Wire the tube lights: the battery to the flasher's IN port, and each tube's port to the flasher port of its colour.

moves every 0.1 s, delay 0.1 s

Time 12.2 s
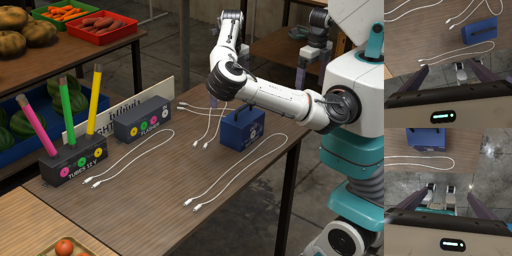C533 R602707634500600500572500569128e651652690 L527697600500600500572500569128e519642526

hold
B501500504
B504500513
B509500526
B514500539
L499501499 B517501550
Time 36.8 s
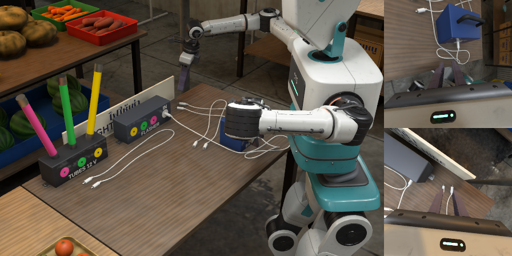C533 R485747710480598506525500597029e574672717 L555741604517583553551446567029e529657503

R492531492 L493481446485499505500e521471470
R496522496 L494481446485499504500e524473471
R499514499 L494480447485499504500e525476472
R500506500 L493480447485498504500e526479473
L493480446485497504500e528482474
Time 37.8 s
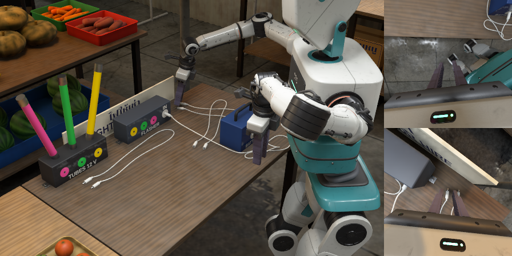C533 R482760707480598505524500597029e568676714 L548718544500600505549496587029e561635468

L496488466495499500500e523508480
L497491476497500500500
L498494485
L498497493
hold
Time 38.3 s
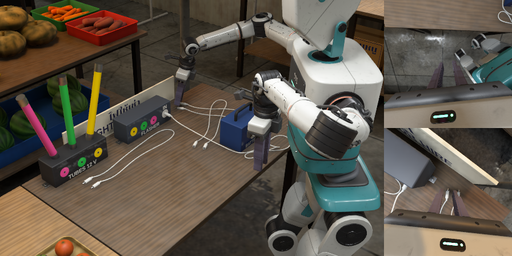C533 R482760707480598505524500597029e568676714 L547713532500600501549499587029e569639461

hold
hold
R506509498500499500500
R511518496
R509518498
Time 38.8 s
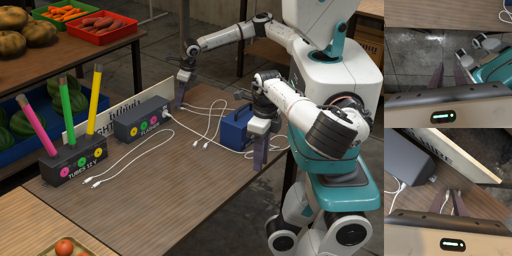C533 R484763707480598505523500597029e569676715 L547714532500600500549500587029e569639461

R503514499
R500509500499500500500
R500504500
hold
hold
L500500500
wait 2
R500502500500500500470
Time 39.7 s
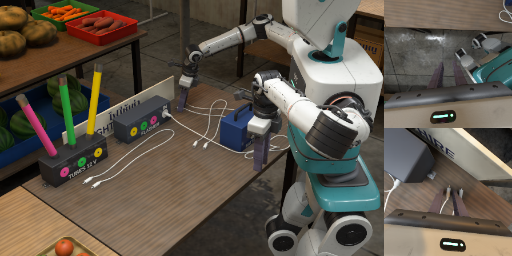C533 R485768706480598505523500597029e569678715 L547713532500600500549500587029e569639461

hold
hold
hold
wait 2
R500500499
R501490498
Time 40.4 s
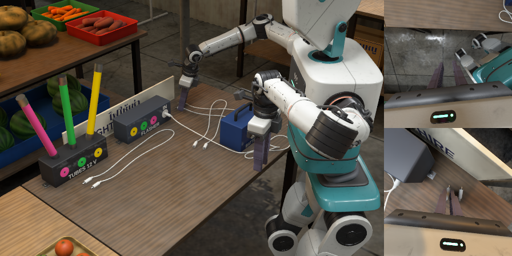C533 R485768706480598505523500597010e569678715 L547713532500600500549500587029e569639461

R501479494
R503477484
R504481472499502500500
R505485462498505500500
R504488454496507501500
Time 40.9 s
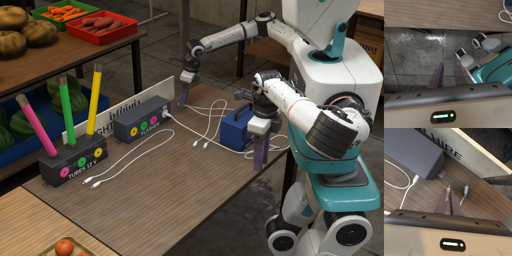C533 R487758697479598504526501597012e571676716 L547713532500600500549500587029e569639461

R501490450495508502500
R498491449495509502500
R493493449495509502500e480498491
R489495450494509502500e476498488
R484497452494509502500
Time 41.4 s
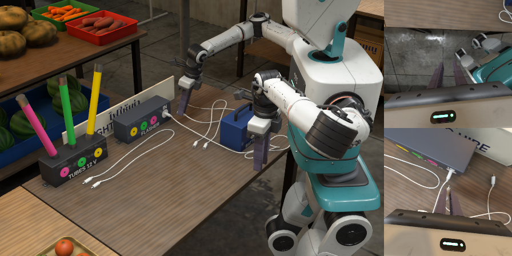C533 R485753667476597499542512590010e562675711 L547714532500600500549500587029e569639461

R479499454495510503500
R473499457495510503500
R468499460495509504500
R463499466496509504500
R460499472496509504500
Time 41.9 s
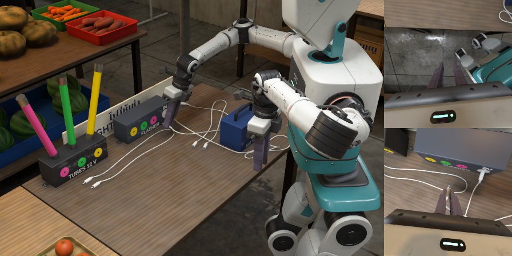C533 R472753646471595496555521581010e548677701 L547713532500600500549500587029e569639461

R461498478497506503500
R464500486498503502500
R470507495499502502500
R477514502
R485514506
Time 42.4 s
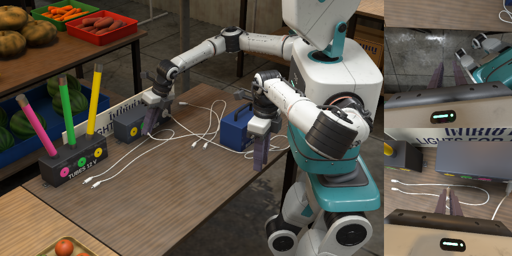C533 R453754637467594495562526574010e535680686 L547713532500600500549500587029e569639461

R492511505
R497506503
hold
hold
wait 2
R496499502
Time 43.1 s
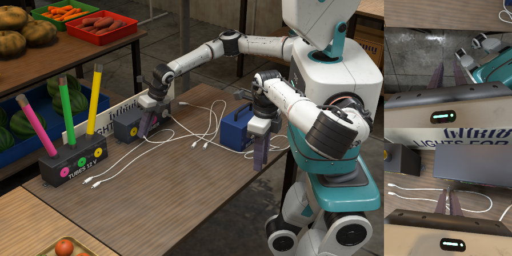C533 R450758639466594495561526574010e534682684 L547713532500600500549500587029e569639461

R492498503
R492498504
R492499506
R492500507
R491500507501500501500
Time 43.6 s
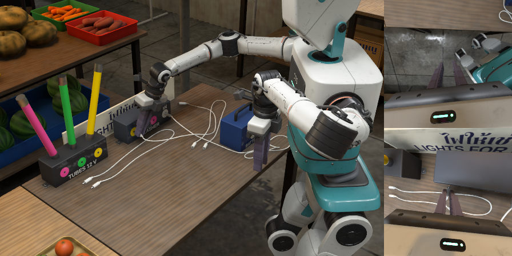C533 R446758641467594494561526575011e533682681 L547713532500600500549500587029e569639461

R489500509
R488500510
R488500511502501503500
R488500510
R491500507501501503500
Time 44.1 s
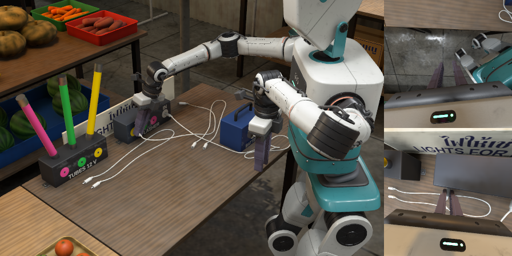C533 R445758642469595494561525575010e532683680 L547713532500600500549500587029e570639461

R495499504
R497499503
R498499502
R499499501
hold
